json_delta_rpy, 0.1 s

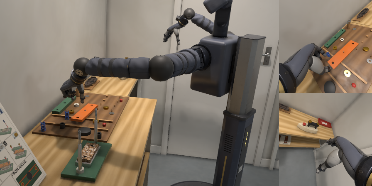R 539 -324 279, 0 0 -100, 100 1 0, 96, tips 15 -12 123, 21 106 124, 4 106 125, -13 107 122, -28 104 102. L 404 600 134, 4 -30 -95, -99 -13 0, 26, tips 15 -18 125, 15 -75 126, 7 -44 74, -10 -40 66, -22 -39 60. Base. Camera -587 1397 621, 59 -74 -33, -77 -64 6

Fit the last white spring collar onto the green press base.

{"left": {"position": {"x": 18.7, "y": -14.4, "z": -6.7}, "rotation": {"roll": 0.0, "pitch": 0.1, "yaw": -3.5}}}
